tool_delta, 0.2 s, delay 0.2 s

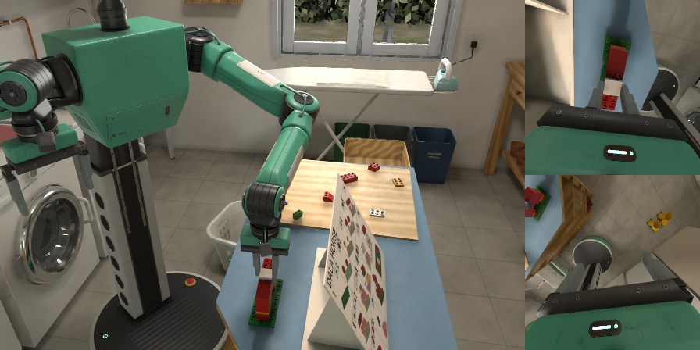R -386 427 672, 0 100 0, -71 0 -71, 110. L -3 733 794, 0 100 1, -98 0 17, 31. Base. Camera 840, -1 50 86, 100 2 0

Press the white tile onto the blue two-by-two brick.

R501500500500500500500 L499500511500500500490 B500500500
